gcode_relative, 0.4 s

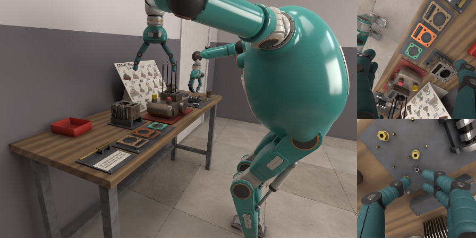R 529 -395 750, 0 0 -100, 49 87 0, 18, tips 0 -18 145, 12 17 147, -12 17 147. L 444 305 973, 0 -1 -100, 87 50 0, 126, tips 0 75 145, 12 -74 147, -12 -74 147. Base. Camera 7 1038 1063, 39 -86 -33, -91 -42 4

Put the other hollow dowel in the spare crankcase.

T1 G91 G1 X0.6 Y-0.3 Z-5.1 A0.0 B0.0 C0.0 S13.9
T1 M100 (thumb) 0.0 3.1 -0.2
T1 M100 (index) 0.0 -2.4 -0.6
T1 M100 (middle) 0.0 -3.1 -0.5
